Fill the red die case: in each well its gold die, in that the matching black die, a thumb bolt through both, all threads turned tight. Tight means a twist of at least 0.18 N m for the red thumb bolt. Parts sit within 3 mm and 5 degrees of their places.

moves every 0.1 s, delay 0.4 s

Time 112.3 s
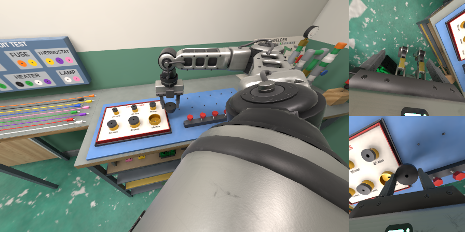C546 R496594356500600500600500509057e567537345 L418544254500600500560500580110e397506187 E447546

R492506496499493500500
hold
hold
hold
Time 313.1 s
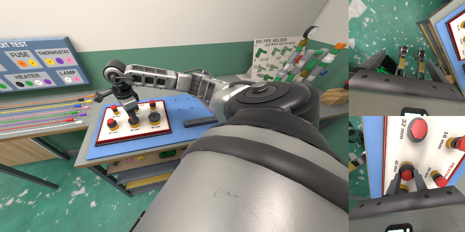C546 R452598342500600500440500580035e522558346 L413543253500600500561500579110e391505186 E447546

R500500500500447500500
R500500500500446500500
R500500500500447500500
R500500500500447500500
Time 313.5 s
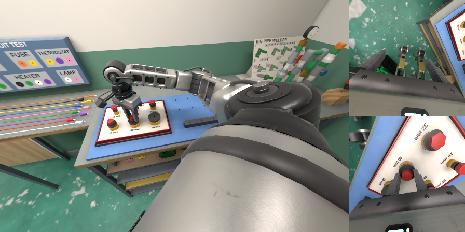C546 R452598342500600500404500529035e523556346 L413543253500600500561500579110e391505186 E447546

R500500500500447500500
R500500500500447500500
R500499500500447500500
R500500500500446500500
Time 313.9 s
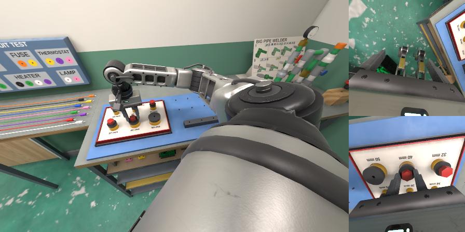C546 R452598342500600500408500460035e523554347 L413543253500600500561500579110e391505186 E447546

R500500500500446500500
R500500500500447500500
R500500500500447500500
R500500500500447500500
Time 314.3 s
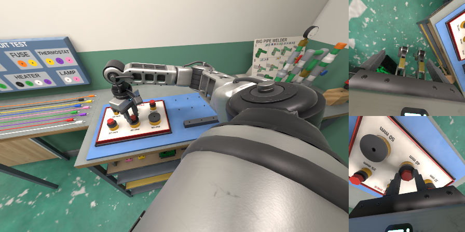C546 R452598342500600500466500406035e523552348 L413543253500600500561500579110e391505186 E447546

R500500500499447500500
R500500500499447500500
R500500501500447500500
R500500500500447500500
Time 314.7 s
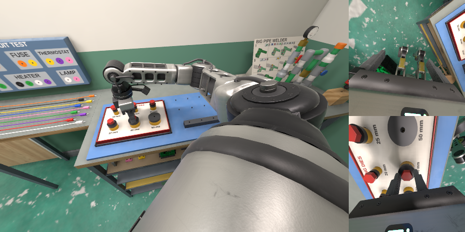C546 R452598342500600501553500415035e523550348 L413543253500600500561500579110e391505186 E447546

R500500500500447500500
R500500500500447500500
R500500500500447500500
R500500500500446500500
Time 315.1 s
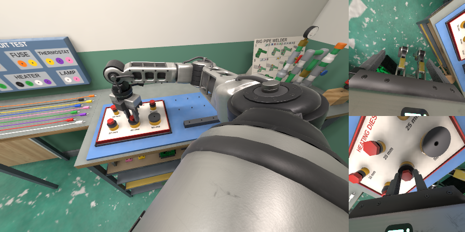C546 R452598342500600500598500479035e523548349 L413543253500600500561500579110e391505186 E447546

R500500500500446500500
R500500500500447500500
R500500500500459500500
R500500500500480500500
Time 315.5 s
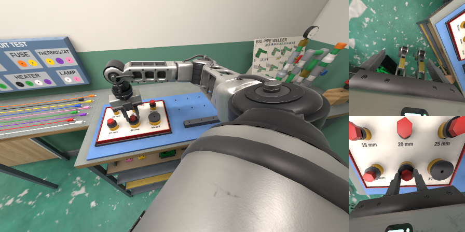C546 R452598342500600500583500556035e524547349 L413543253500600500561500579110e391505186 E447546

hold
hold
R500500500500501500465
hold
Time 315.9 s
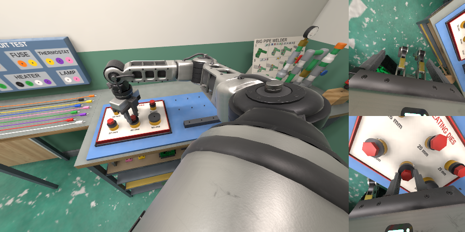C546 R452598342500600500539500592035e524546349 L413543253500600500561500579110e391505186 E447546

hold
hold
R500500500500503500500
R500500500500521500500
